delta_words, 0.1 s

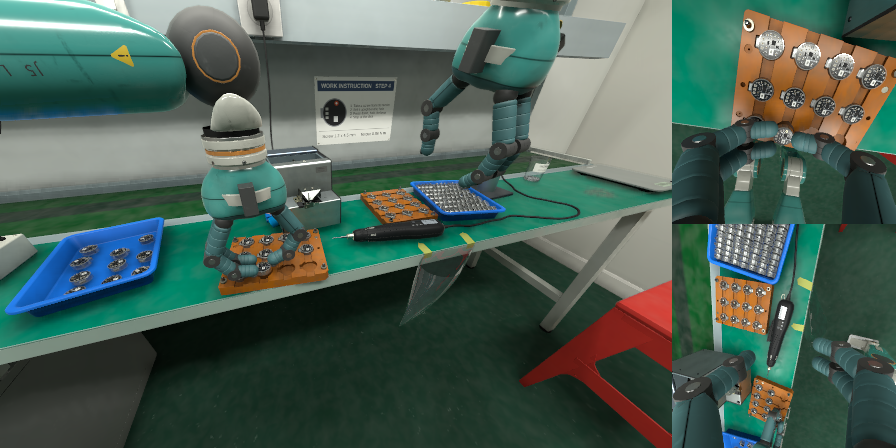R 153 82 300, -6 96 27, 47 26 -84, 63, tips 0 -41 146, 12 39 147, -12 39 146. L -102 216 237, 1 100 -3, 91 0 41, 13, tips 0 16 130, 12 -14 131, -12 -15 131. Base. Head -18 31. Camera 239, 0 52 85, 100 0 0

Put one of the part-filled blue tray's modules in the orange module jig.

R open 1t500500500i500500500m500500500 L down 4 away 1 tipaway 0 close 13t500497498i500502499m500503499 B500500500 E501500
